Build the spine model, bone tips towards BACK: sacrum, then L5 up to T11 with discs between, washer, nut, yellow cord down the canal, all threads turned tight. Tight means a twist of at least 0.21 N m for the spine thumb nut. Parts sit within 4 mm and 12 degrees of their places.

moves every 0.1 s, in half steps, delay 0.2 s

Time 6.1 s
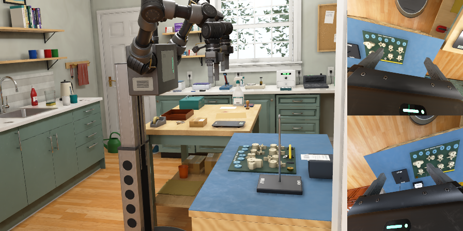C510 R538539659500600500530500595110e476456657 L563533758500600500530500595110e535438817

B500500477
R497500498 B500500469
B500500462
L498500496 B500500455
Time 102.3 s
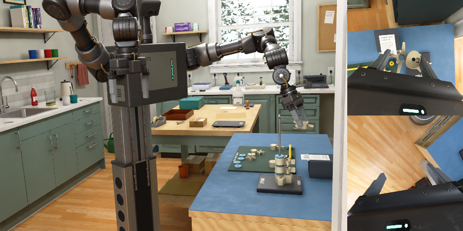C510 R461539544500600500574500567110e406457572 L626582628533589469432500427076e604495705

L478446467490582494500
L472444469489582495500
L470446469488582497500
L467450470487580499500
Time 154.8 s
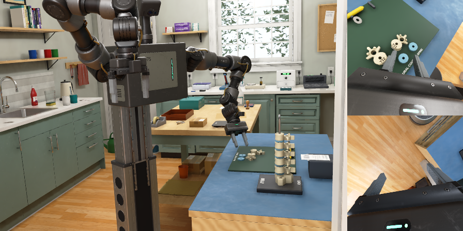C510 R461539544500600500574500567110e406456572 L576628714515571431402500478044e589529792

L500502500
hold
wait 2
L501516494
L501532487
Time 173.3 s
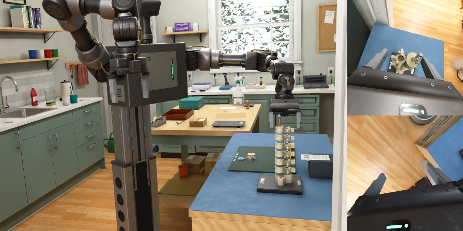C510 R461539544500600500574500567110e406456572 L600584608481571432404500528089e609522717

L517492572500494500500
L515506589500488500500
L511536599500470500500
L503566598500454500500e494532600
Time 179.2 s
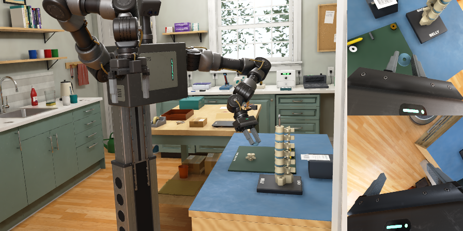C510 R461539544500600500574500567110e406456572 L585613669535578449418499443033e607534750

L548432393515514507500
L549426387515514507500
L540418391511510505500e494420411
L531410397505504503500
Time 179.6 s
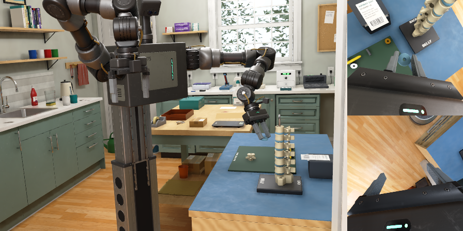C510 R461539544500600500574500567110e406456572 L594600649527584453413500451033e610516728

L521398405493490496500
L513392411481474488500
L502388417476464482500
L497390421477462481500
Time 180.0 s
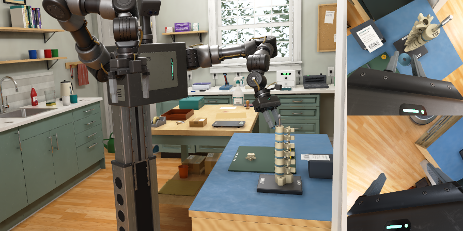C510 R461539544500600500574500567110e406456572 L599584632528584453414500449033e608505716

L494410426482462484500e440426385
L495440433489462488500e427426382
L495478447494468491500e430442397
L497502463498476496500e443466422
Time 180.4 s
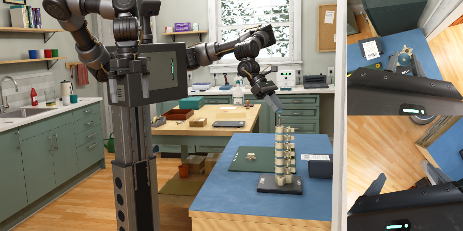C510 R461539544500600500574500567110e406456572 L598564615551572453432500427033e597489692

L500514481498486499500e466486456
hold
hold
hold
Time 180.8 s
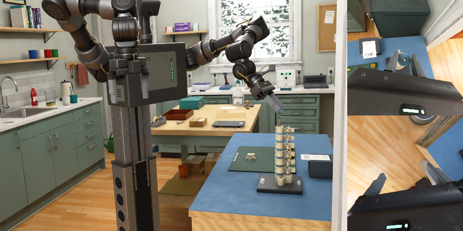C510 R460539544500600500574500567110e406456572 L598565610557570458441500420033e589484681

hold
L498502499
L498506499
L500510500
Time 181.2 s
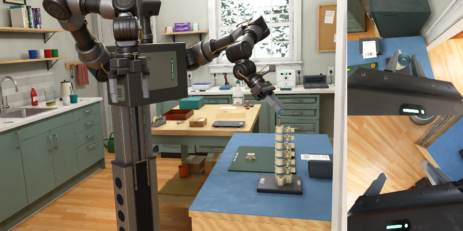C510 R461539544500600500574500567110e406456572 L598565610557570458440500420033e589484681

L502512501
L502512501
L500512500
L499512502
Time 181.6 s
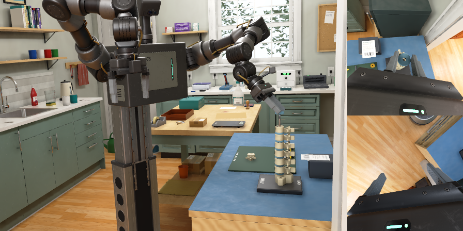C510 R461539544500600500574500567110e406456572 L598567610557571458440500420033e589486681

L500514500
L500512500
L500512500
L499512502
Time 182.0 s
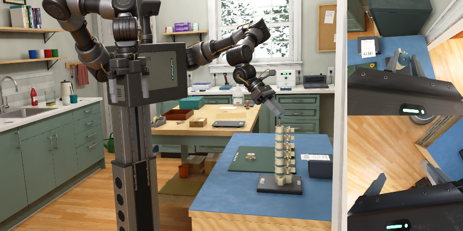C510 R460539544500600500574500567110e406456572 L598569610557571458440500420033e589488680

L500512500
L500510500
hold
hold
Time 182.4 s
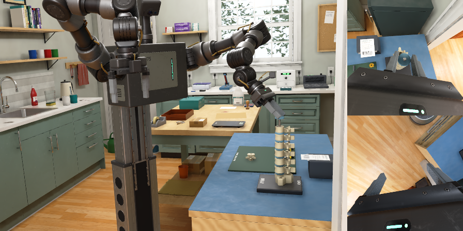C510 R461539544500600500574500567110e406456572 L598571610557571458440500420033e590489680

hold
L500518500
L500534500
L500540500
L500530500500500500511
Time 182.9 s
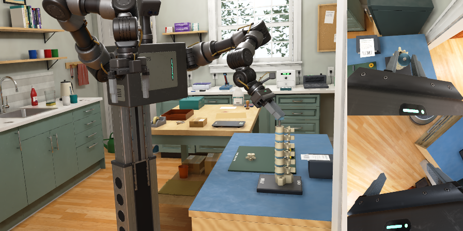C510 R460539544500600500574500567110e406456572 L598574610557571458440500420033e590492679

L500516500
hold
hold
L499500502
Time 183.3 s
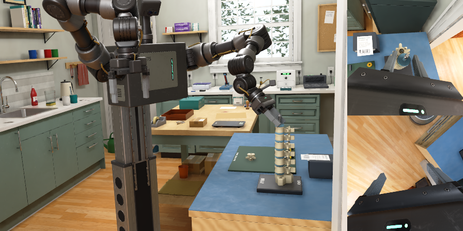C510 R461539544500600500574500567110e406456572 L598579610557571458441500420044e590495678

hold
hold
hold
hold
hold
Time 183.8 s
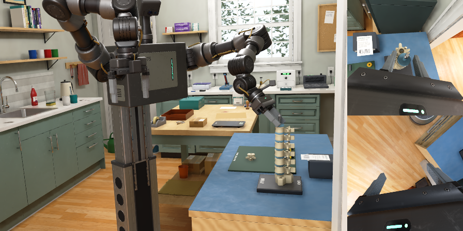C510 R461539544500600500574500567110e406456572 L598579610557571458440500420044e590495678

L483492513
L466488528
L451490549500506500500e489472498
L448500569500514500500e496470510
L461522589501532498500
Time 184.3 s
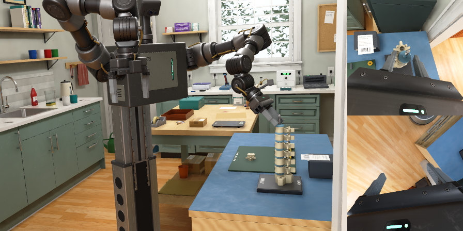C510 R461539544500600500574500567110e406456572 L594578613557571457440500420044e589492678

L479546602502548501500
L493558602502550501500
L502554591499546502500
L503548579499542502503
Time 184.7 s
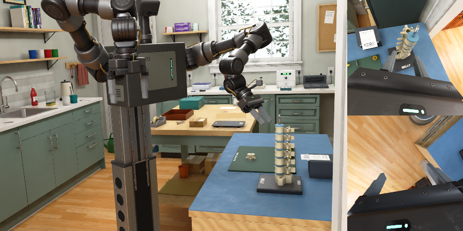C510 R460539543500600500574499567110e405456572 L586583630546571446423501436044e601497697

L501544578500540500500
L497540576498540499500
L497540576498542499500
L502550588498548499500
